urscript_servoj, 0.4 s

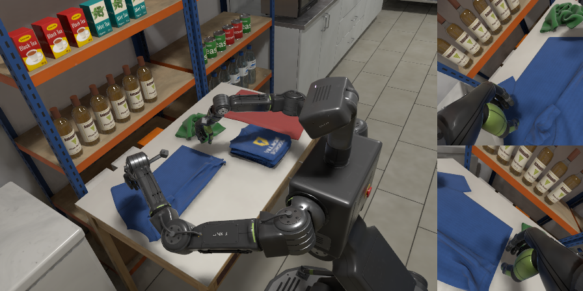R joints 80 31 -72 79 57 -75 46, 627 -152 934, -7 4 -100, 100 2 -7, 25, tips 15 27 125, 21 67 126, 4 67 125, -13 67 122, -27 69 109. L joints 75 29 -56 63 62 -74 7, 662 197 937, -7 2 -100, -94 35 7, 28, tips 15 -25 124, 21 -68 125, 4 -68 125, -13 -68 122, -28 -70 109. Torso joints 374. Base. Camera -157 721 1872, 49 -59 -64, -82 -57 -10
servoj([1.3968, 0.5477, -1.2654, 1.3835, 1.0000, -1.3150, 0.8066]) # right
rq_move(190) # right
set_thumb([0.015, 0.027, 0.125]) # right
set_index([0.021, 0.067, 0.126]) # right
set_middle([0.004, 0.067, 0.125]) # right
set_ring([-0.013, 0.067, 0.122]) # right
set_little([-0.027, 0.069, 0.109]) # right
servoj([1.3034, 0.4987, -0.9803, 1.1065, 1.0762, -1.2865, 0.1225]) # left
rq_move(181) # left
set_thumb([0.015, -0.025, 0.124]) # left
set_index([0.021, -0.068, 0.125]) # left
set_middle([0.004, -0.068, 0.125]) # left
set_ring([-0.013, -0.068, 0.122]) # left
set_little([-0.028, -0.070, 0.109]) # left
set_torso([0.374])
set_base([0.000, 0.000, 0.0000])

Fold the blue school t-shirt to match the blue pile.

servoj([1.4322, 0.4954, -1.3313, 1.4150, 0.8343, -1.4518, 1.1422]) # right
servoj([1.2958, 0.5105, -0.9297, 1.0606, 1.1815, -1.2190, -0.1364]) # left
rq_move(182) # left
set_index([0.021, -0.068, 0.126]) # left
set_middle([0.004, -0.069, 0.125]) # left
set_little([-0.027, -0.070, 0.109]) # left
